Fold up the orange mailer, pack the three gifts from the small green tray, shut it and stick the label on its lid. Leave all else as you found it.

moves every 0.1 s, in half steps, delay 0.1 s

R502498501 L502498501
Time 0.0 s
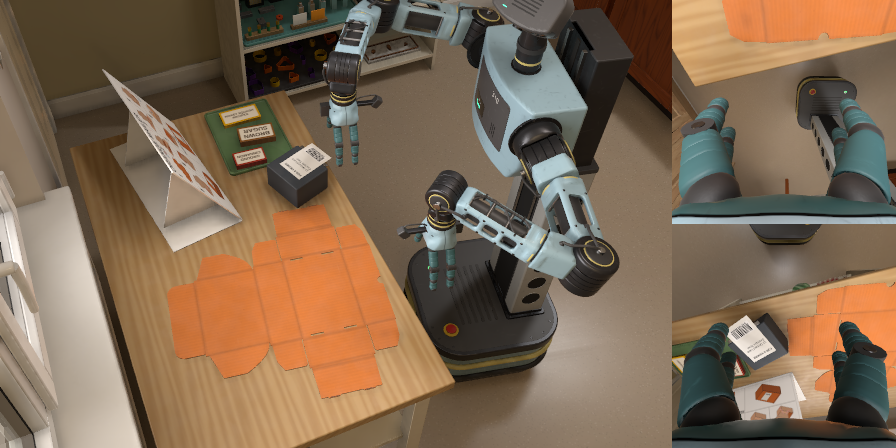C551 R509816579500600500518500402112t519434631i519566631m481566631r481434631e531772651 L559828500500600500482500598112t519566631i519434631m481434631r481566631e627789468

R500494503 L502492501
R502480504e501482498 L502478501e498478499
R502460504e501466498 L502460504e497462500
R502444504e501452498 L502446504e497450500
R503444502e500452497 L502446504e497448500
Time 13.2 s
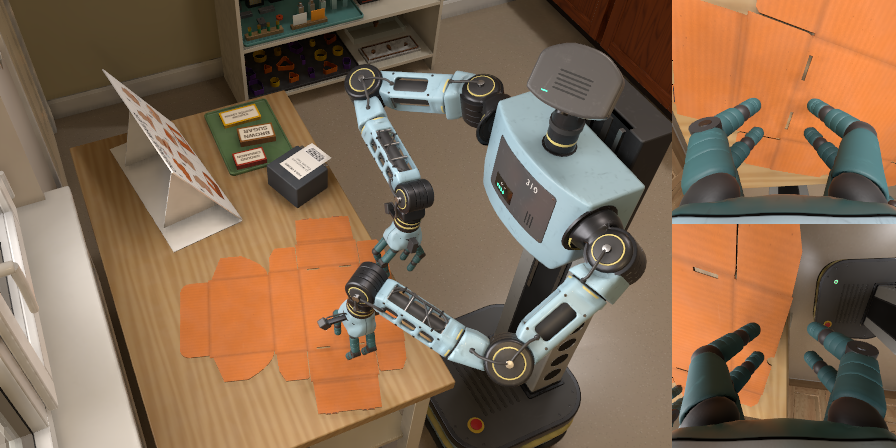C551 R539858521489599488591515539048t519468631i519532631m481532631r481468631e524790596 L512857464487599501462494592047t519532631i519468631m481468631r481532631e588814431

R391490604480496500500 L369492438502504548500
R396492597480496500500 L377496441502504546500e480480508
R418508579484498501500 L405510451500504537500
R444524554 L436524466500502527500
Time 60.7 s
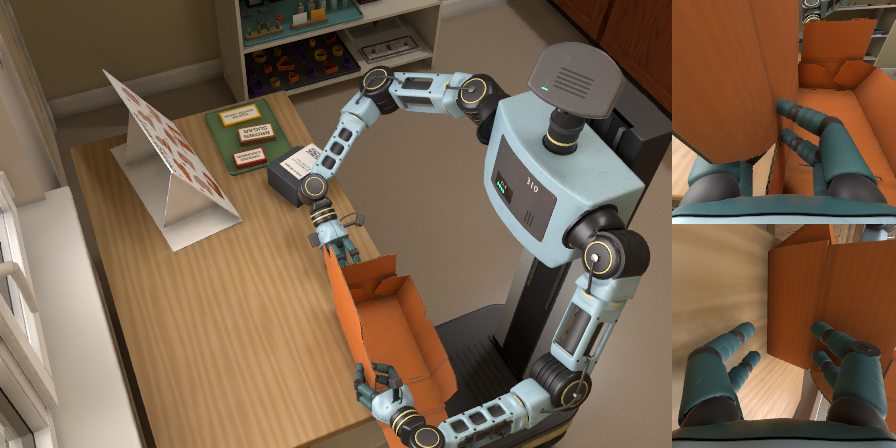C551 R513855508538548421521413456067t519457632i519541632m481549630r481460632e534801608 L522848442453524585588506547000t519499627i519486630m481490632r481502628e616833429

R542486520512524504500 L513518499
R550484519512524504500m500506498 L511518498
R553482518514524505500m500498501
R547474509517526507500m500494503
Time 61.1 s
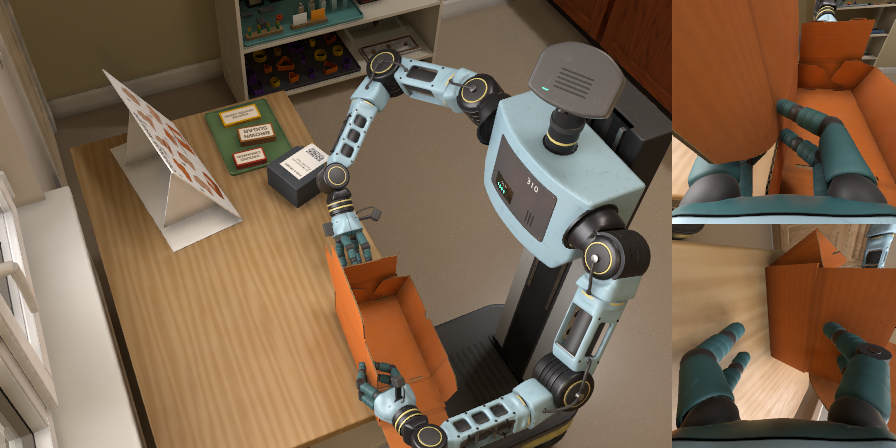C551 R520853512526555420517416448082t519451631i519549631m481569625r481451631e538794616 L523848442453524585588506547000t519499627i519487630m481490632r481502628e618833429

R539466501523530509500m500490504
R531460491529534511500m500488504
R528458485537538517500m500488504
R524462483545544520500m500490503
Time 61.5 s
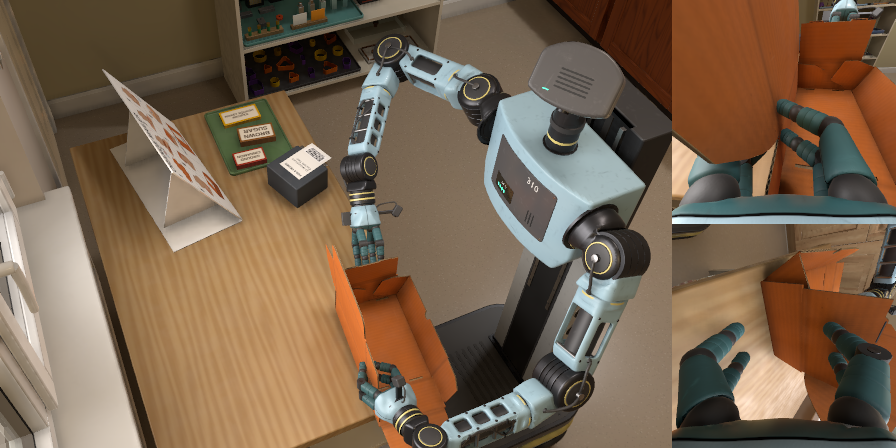C551 R526848513510566426511425435081t519451631i519548631m481558629r481451631e542788622 L524848442453524585588507547000t519499627i519487630m481490632r481502628e618833429

R522466484551550522500m500493502
R520468482556558521500
R523470482559564520500e408522375
R526472481560570519500i500503500e398522336
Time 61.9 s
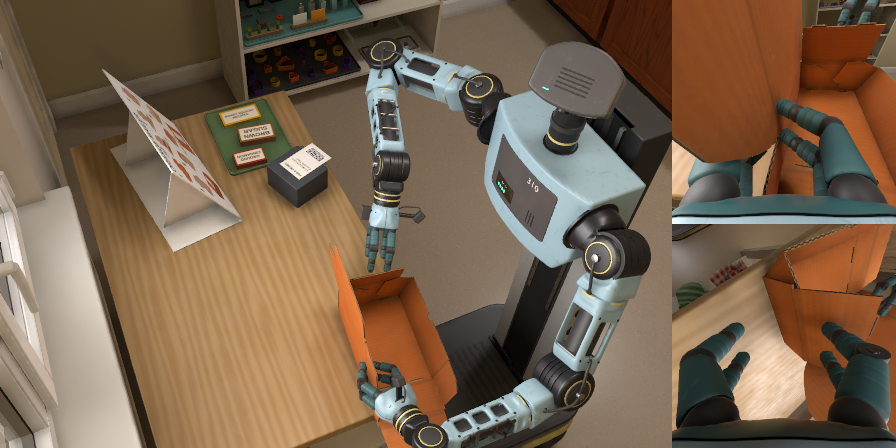C551 R530844511485584448498448415080t519451631i519547631m481550631r481451631e536787617 L524848442453524585588507547000t519499627i519487630m481490632r481502628e618833429

R530476482558572515500i500504500m500499500e409516307
R534482480549574508500i500505500
R537490475537578500500i500506500e457508326 L504518498
R539498474521580495500e476490355
